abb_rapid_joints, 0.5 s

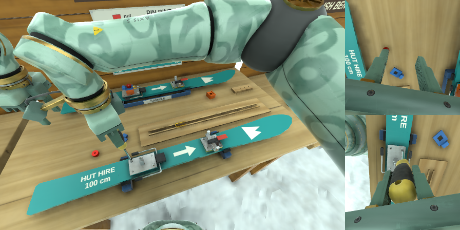R joints 116 -13 -92 87 -104 103 -60, 332 147 219, 0 0 -100, 79 61 0, 32. L joints 85 73 -66 111 137 -130 -6, 428 391 195, 0 1 -100, 100 2 0, 46. Torso joints 314. Base. Head 0 49. Camera 154 1 508, 66 0 -75, 0 -100 0
T_ROB_R: MoveAbsJ [115.9,-13.4,-91.8,87.4,-104.4,102.7,-59.9], vmax, fine, tool0;
T_ROB_R: g_MoveTo 32.5;
T_ROB_L: MoveAbsJ [85.4,73.2,-65.7,110.6,137.2,-129.7,-5.7], vmax, fine, tool0;
T_ROB_L: g_MoveTo 46.4;
Set_torso [314.5];
Set_base [0.0,0.0,0.0];
Set_head [0.1,48.7];

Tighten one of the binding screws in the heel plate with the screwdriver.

T_ROB_R: MoveAbsJ [118.6,-13.0,-94.0,88.1,-99.8,98.9,-124.3], vmax, fine, tool0;
T_ROB_R: g_MoveTo 0.0;
T_ROB_L: MoveAbsJ [85.6,73.2,-65.7,110.6,137.5,-130.0,-5.5], vmax, fine, tool0;
Set_torso [313.3];
